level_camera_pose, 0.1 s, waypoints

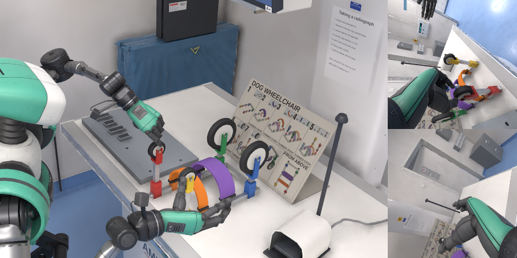R 64 721 896, 42 -11 90, 89 21 -40, 96, tips 15 -12 123, 21 106 124, 4 106 125, -13 107 122, -28 104 102. L -76 840 1291, 40 87 30, -62 1 79, 13, tips 11 -29 123, 15 -69 126, 7 -45 64, -10 -42 56, -22 -41 52. Base. Camera 1066, 3 52 85, 100 -5 0
R516680474542489590589521460096t500500500i500500500m500500500r500500500l500500500 L481710573540587530438501579013t500500500i500500500m500500500r500500500l500500500 B500500500

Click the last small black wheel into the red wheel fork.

L481698573540587530438501579024t504509501i500495499m499501509r500503505l501501505
